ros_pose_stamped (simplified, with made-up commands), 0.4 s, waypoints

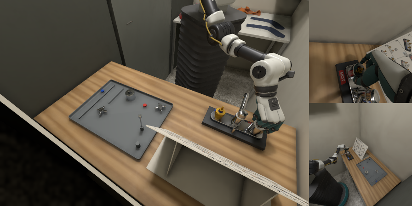R 675 -220 86, 0 0 -100, 99 -13 0, 30, tips 15 15 124, 16 76 125, 6 45 63, -10 43 56, -22 42 51. Base. Camera 805 -705 589, -61 20 -76, 36 93 -4
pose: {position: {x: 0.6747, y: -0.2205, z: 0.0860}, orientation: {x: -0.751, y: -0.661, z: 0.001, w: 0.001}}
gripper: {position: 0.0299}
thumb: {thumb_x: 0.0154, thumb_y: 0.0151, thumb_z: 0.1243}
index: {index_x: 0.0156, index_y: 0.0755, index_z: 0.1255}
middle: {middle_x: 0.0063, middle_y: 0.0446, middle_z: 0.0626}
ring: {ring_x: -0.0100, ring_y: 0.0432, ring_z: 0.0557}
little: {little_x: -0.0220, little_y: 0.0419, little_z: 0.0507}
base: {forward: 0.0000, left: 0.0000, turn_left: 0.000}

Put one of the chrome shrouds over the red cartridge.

pose: {position: {x: 0.6748, y: -0.2206, z: 0.0828}, orientation: {x: -0.751, y: -0.661, z: 0.001, w: 0.001}}
gripper: {position: 0.0152}
thumb: {thumb_x: 0.0159, thumb_y: 0.0265, thumb_z: 0.1229}
index: {index_x: 0.0161, index_y: 0.0645, index_z: 0.1234}
middle: {middle_x: 0.0063, middle_y: 0.0446, middle_z: 0.0625}
ring: {ring_x: -0.0104, ring_y: 0.0426, ring_z: 0.0558}
little: {little_x: -0.0216, little_y: 0.0419, little_z: 0.0507}
base: {forward: 0.0000, left: 0.0002, turn_left: 0.000}
